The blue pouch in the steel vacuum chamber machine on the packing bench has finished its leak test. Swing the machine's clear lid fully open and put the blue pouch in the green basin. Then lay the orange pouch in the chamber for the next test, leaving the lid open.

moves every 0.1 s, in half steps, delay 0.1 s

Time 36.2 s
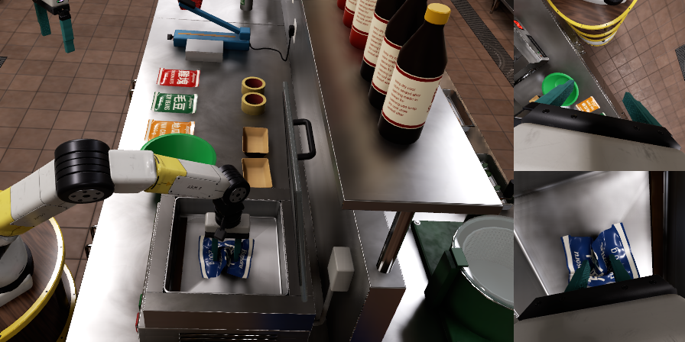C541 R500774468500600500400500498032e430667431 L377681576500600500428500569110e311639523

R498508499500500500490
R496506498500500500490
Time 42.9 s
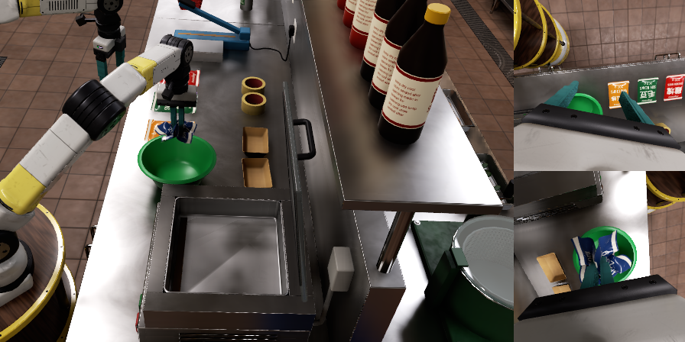C541 R459742563500600500400500498007e424667480 L405722602494599510533492594092e336652543

R475578554 L531544527503536504500
R483594534 L530544524504536502497
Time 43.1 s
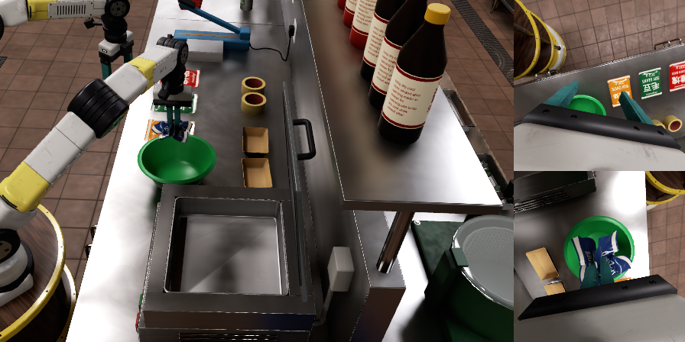C541 R455749571500600500400500497007e424671487 L409727605494599511546493588092e340655546

R491602513e525542522 L530542524504534502500
R495602504e526542515 L531542527503534504500
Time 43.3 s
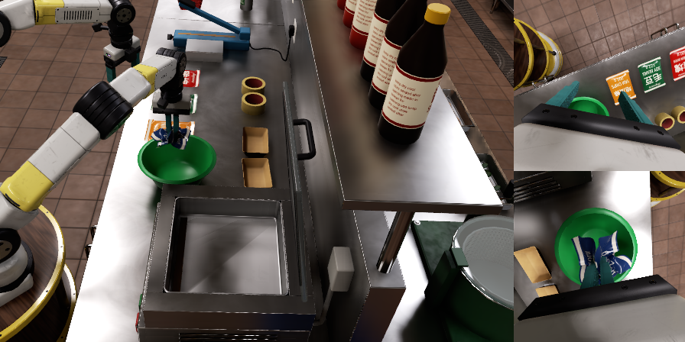C541 R453760574500600500400500497007e425675491 L413732608494599513558493581089e342657549

R499602497e524542515 L531544527503536504500
R499600497e522544518 L531544527502536501496
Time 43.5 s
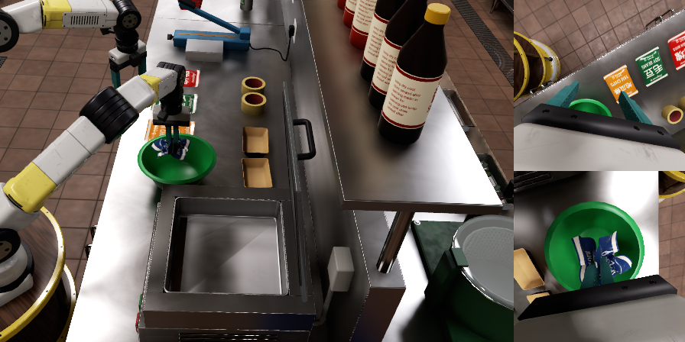C541 R453772574500600500400500497007e428679492 L416737611494599514568493573089e346661551

R499588497 L529542526502536501500
R498572499 L531542527503536504500
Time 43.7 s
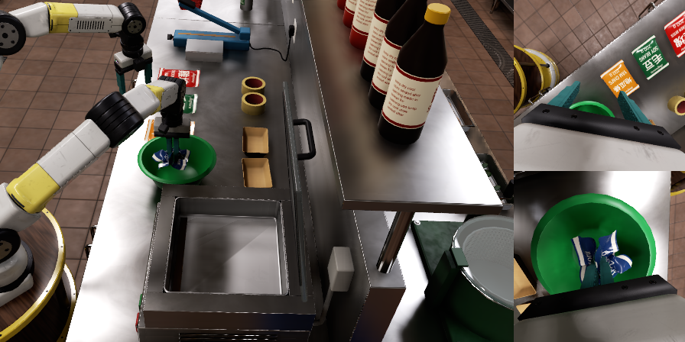C541 R453785574500600500400500497007e431685495 L421743615496599516580494560085e349666556

R498552499 L531544527503536504500
R498538499500500500540 L531548527503536504496
